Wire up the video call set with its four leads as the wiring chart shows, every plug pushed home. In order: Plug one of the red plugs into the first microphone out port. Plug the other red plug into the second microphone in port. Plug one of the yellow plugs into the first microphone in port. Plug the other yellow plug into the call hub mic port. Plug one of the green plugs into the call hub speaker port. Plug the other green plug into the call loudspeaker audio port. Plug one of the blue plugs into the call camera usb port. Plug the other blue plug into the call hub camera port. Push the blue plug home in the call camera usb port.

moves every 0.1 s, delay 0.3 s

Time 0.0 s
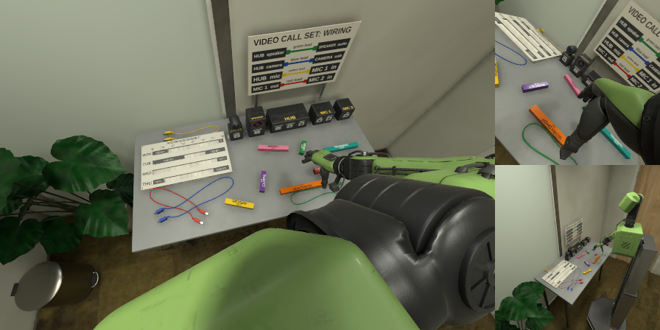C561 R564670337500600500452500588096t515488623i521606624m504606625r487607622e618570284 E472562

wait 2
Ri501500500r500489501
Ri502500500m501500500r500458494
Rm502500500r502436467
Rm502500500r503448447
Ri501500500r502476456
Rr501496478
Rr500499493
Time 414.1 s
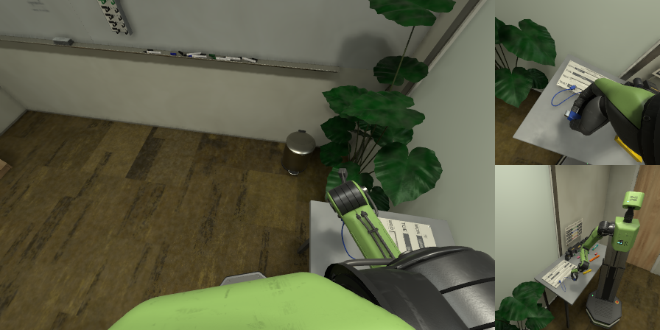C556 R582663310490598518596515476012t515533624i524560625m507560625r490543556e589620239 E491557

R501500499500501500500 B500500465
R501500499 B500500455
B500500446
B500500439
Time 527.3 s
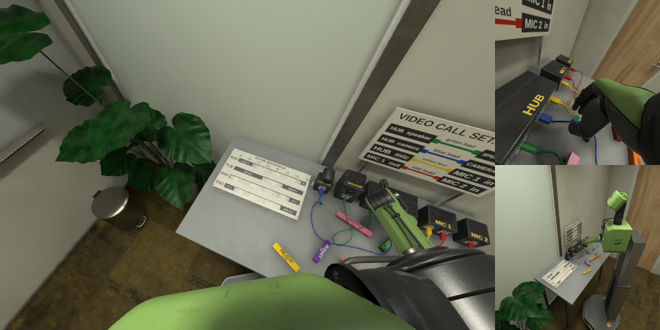C556 R636688312517598512588490454026t515526624i524567625m507568625r490540566e599613251 E491557

R463495493501513502500t501508498i499497499m500496499r500500499
R463499493501513502500t500498501i500500501m500501501r500500501
R466502493501512502500i500501501
R476503495501509502500m500502501r500500501
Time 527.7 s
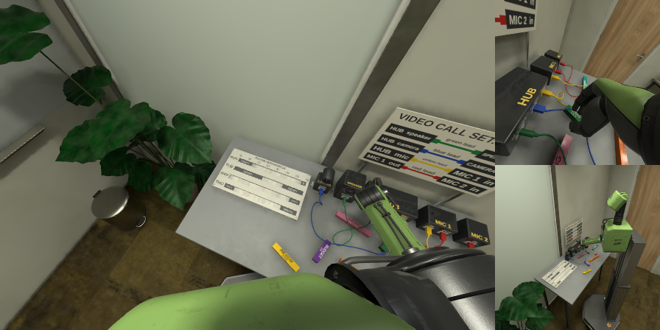C556 R622685309518598510579492439020t515530624i524565625m507565625r490540566e595617250 E491557

R486502497501505501500
R494501499
R498501500500501500500
hold
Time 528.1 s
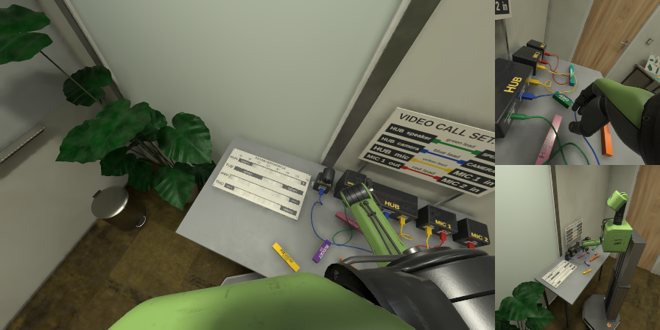C556 R612686307517598510570495429023t515528625i524566626m507566626r490540567e589621250 E491557

hold
B500500501
B500500509
B500500525
B500500542
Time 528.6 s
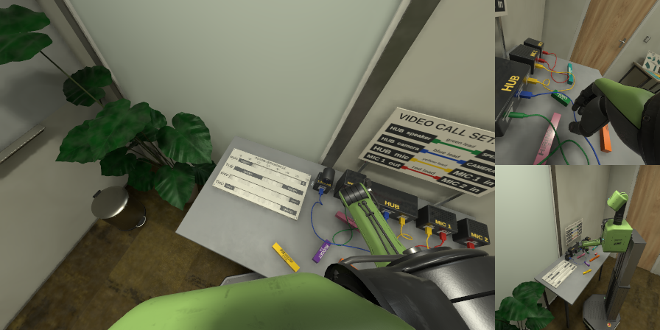C556 R611686307517598510570495428023t515528625i524566626m507566626r490540567e589621250 E491557

R499499502 B500500555
B500500564
B500500568
B500500565
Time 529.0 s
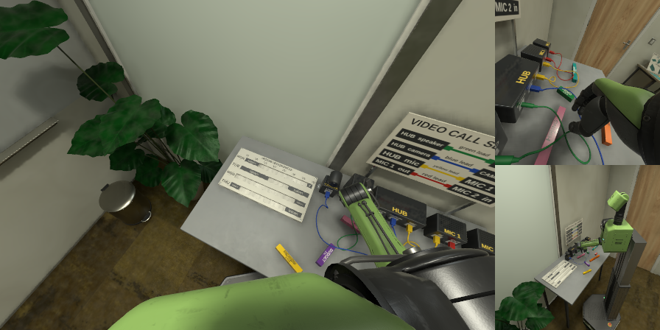C556 R611686307517598510570495428023t515528625i524566626m507566626r490540567e588621252 E491557

B500500557
B500500544
B500500529
R500501499 B500500512
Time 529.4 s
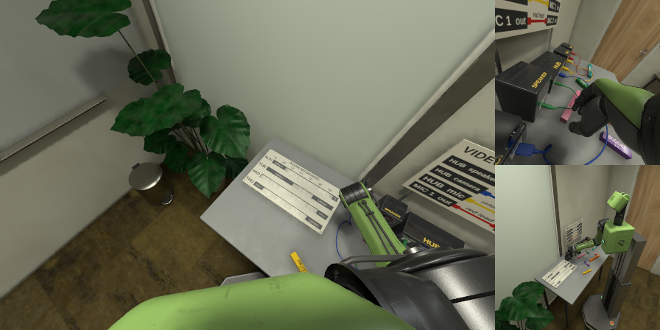C556 R611686307517598510570495428023t515528625i524566626m507566626r490540567e588621251 E491557

hold
hold
R500500499
hold
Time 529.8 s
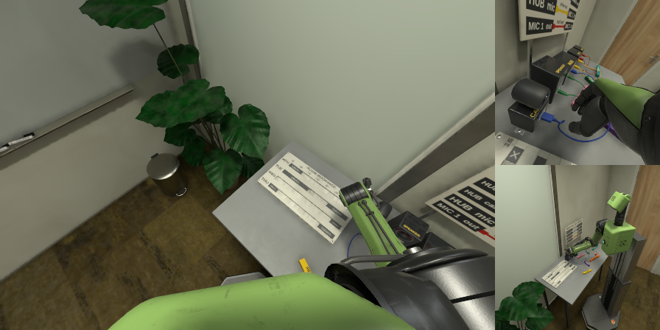C556 R611686307517598510570495428023t515528625i524566626m507566626r490540567e589621250 E491557

hold
hold
R511516510500501501500
R521531520500502503500
